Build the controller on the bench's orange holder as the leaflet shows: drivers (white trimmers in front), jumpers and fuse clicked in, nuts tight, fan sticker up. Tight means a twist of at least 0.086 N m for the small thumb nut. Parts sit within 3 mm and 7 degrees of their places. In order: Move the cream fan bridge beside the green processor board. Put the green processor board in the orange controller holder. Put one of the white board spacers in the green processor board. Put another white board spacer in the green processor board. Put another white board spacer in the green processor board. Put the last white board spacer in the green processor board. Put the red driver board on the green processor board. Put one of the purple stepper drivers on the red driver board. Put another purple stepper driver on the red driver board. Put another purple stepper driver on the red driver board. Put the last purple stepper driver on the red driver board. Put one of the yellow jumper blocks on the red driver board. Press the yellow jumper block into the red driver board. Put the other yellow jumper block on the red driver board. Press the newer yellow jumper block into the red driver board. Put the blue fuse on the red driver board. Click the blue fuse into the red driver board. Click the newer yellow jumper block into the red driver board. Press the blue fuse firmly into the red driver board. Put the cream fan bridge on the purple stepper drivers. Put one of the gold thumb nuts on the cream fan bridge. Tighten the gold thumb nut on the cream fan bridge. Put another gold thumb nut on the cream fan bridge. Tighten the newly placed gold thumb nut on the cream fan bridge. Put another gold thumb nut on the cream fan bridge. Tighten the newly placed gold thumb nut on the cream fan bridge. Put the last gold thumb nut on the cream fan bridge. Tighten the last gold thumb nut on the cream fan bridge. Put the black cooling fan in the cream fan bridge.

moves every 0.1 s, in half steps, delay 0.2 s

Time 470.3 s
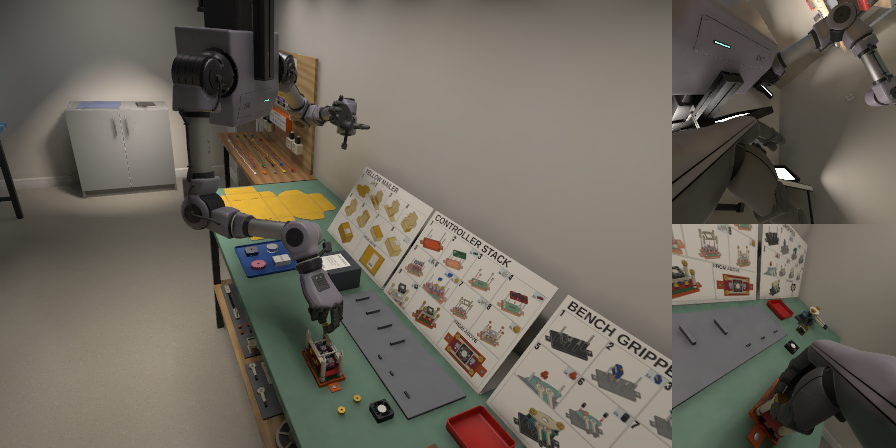C526 R507661437499600500571501430011t516534624i522560625m505560624r488543556l472540551e417617491 L519564564550482415583539540096t515512623i526395624m505394625r484394622l460398603e473585682

R498498498504388500500
R500498498504390500500
R500498498504388500500t499500501i500502501m500503502r500497510l501497509
R500498498504388500500t499503501
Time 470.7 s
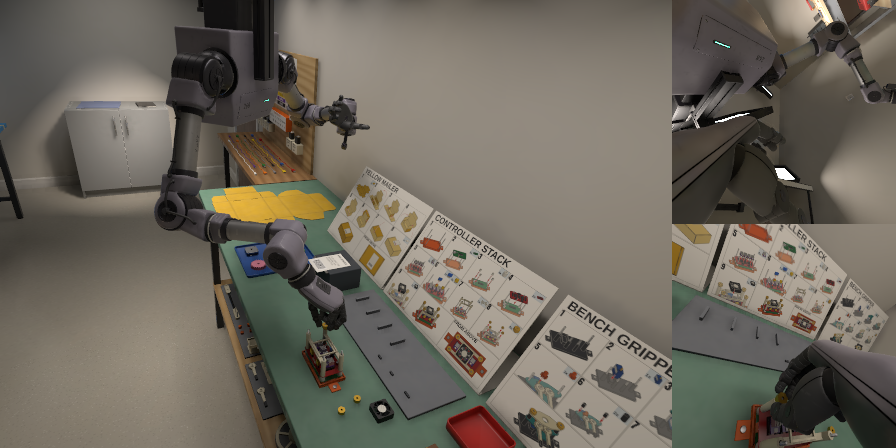C526 R506661437499600499600501504011t516534624i522560625m505560624r488543556l472540551e411609472 L519564564550482415583539540096t515512623i526395624m505394625r484394622l460398603e473585682

R500496498504394500500t500504499i500499500m500500501l500499507
R502494500504436500500t501512496i499493498m500493498r500501500l500501499
R502498502502488500500t502516493i499490497m500491496r500500497l500500497
R500500504502542502500r500500497l500500497
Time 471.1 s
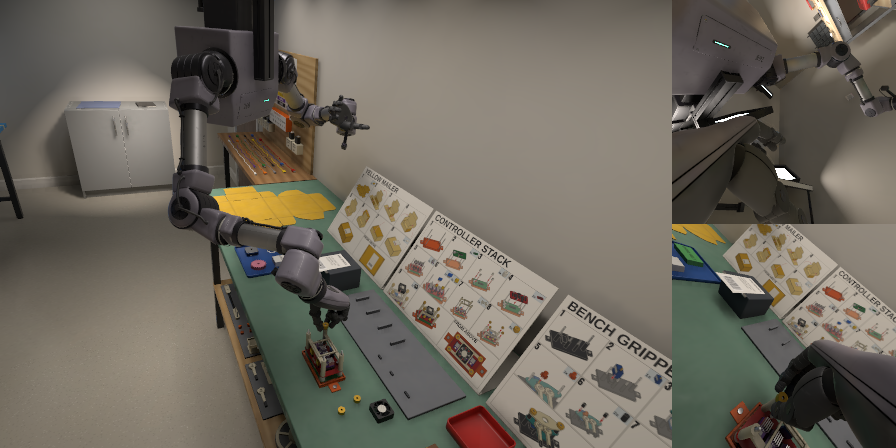C526 R506661436500600499566501575012t515535625i522561625m505562625r489540565l473537559e427603462 L519564564550482415583539540096t515512623i526395624m505394625r484394622l460398603e473585682

R500500502500582502500t502516495m500495498r500500497l500500498
R500500502500604500500t502513496i500495498m500497499r500500497l500500498
R502498504500612498500t502514496i499494498m500496499l500500498
R502500502500610498500t502515495i499493498m500495498r500501497l500501498
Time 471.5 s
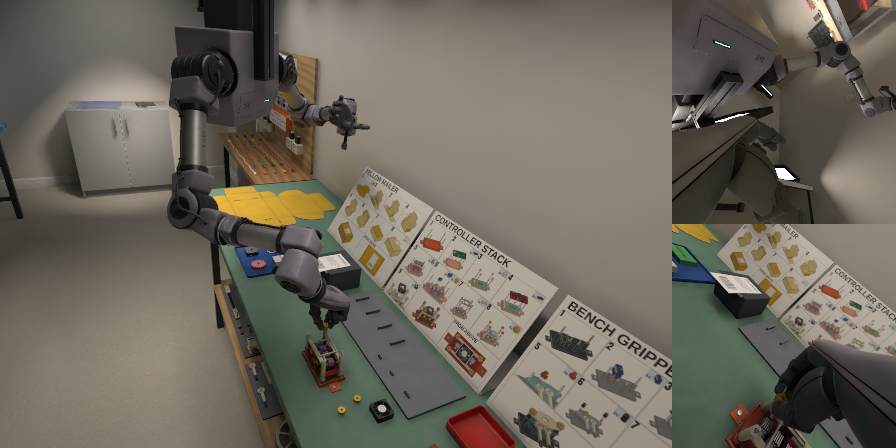C526 R506661436499600499581501559007t515536623i521558625m505558624r489540562l473538556e421604463 L519564564550482415583539540096t515512623i526395624m505394625r484394622l460398603e473585682

R504500501500612498500m500494498l500501498
R504500501498612498500i499492497r500501497l500501498
R504500500498614500500
R504500500498610500500
